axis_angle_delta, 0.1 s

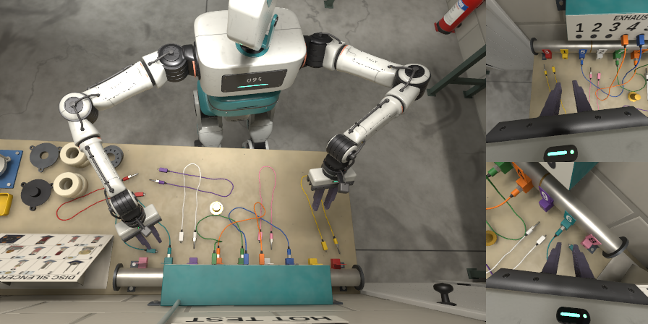R 557 -401 118, 39 11 -91, 40 -91 6, 29. L 546 171 281, 43 -1 -90, -2 -100 0, 29. Base. Camera 657 -198 1214, -30 14 -94, 17 98 9

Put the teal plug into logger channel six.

right position: -0.1 -1.4 -0.2; rotation: -0.15 0.01 0.99 9.6
left position: 0.0 0.0 0.0
base: 0.0 0.0 0.0
